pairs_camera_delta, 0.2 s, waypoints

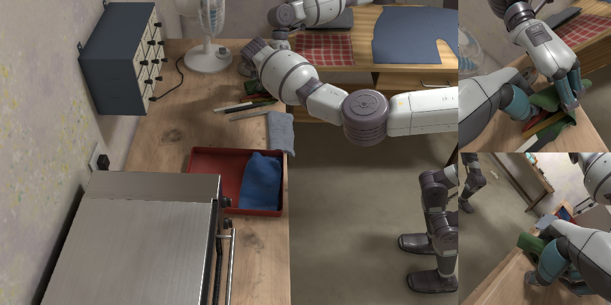R 192 -269 1592, -16 68 72, 14 74 -66, 64, tips 21 16 153, 30 100 154, 6 100 154. L 114 -258 1566, 5 68 73, 4 73 -68, 0, tips 22 -51 151, 29 -68 154, 6 -67 153. Base. Camera 1855, -4 -67 -74

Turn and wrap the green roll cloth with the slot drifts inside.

R: position x=-1 y=-2 z=+2 grip=-1 thumb thumb_x=+0 thumb_y=+1 thumb_z=+0 index index_x=+0 index_y=+0 index_z=+0 middle middle_x=+0 middle_y=+0 middle_z=+0 | L: position x=+0 y=+0 z=+0 thumb thumb_x=+1 thumb_y=-8 thumb_z=-3 index index_x=+0 index_y=+7 index_z=-3 middle middle_x=+0 middle_y=+0 middle_z=-1 | base forward=+0 left=+0 turn_left=+0.0
